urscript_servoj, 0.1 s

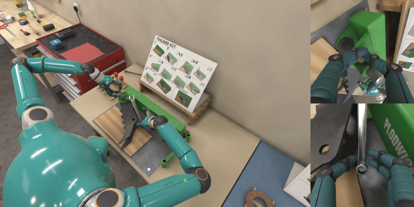R joints 78 46 -69 105 86 -43 86, 452 62 44, 9 70 -71, 97 -23 -10, 24, tips 0 -21 145, 12 20 146, -12 20 147. L joints 81 99 -74 121 -78 39 9, 471 272 128, 44 -43 -79, 72 -35 60, 0, tips 0 9 144, 12 4 141, -12 -16 146. Torso joints 472. Base. Camera 60 -404 900, 48 44 -75, 68 -73 0
servoj([1.3561, 0.7998, -1.2126, 1.8290, 1.4945, -0.7520, 1.5005]) # right
rq_move(207) # right
set_thumb([0.000, -0.021, 0.145]) # right
set_index([0.012, 0.020, 0.146]) # right
set_middle([-0.012, 0.020, 0.147]) # right
servoj([1.4057, 1.7274, -1.2848, 2.1151, -1.3635, 0.6880, 0.1588]) # left
rq_move(255) # left
set_thumb([0.000, 0.009, 0.144]) # left
set_index([0.012, 0.004, 0.141]) # left
set_middle([-0.012, -0.016, 0.146]) # left
set_torso([0.472])
set_base([0.000, 0.000, 0.0000])

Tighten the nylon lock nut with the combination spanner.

servoj([1.3692, 0.7845, -1.2404, 1.8120, 1.4867, -0.7282, 1.5089]) # right
rq_move(208) # right
set_thumb([0.000, -0.020, 0.145]) # right
set_middle([-0.012, 0.019, 0.147]) # right
servoj([1.4051, 1.7278, -1.2852, 2.1116, -1.3603, 0.6889, 0.1544]) # left
set_thumb([0.000, -0.010, 0.134]) # left
set_index([0.012, 0.012, 0.136]) # left
set_middle([-0.012, 0.011, 0.133]) # left
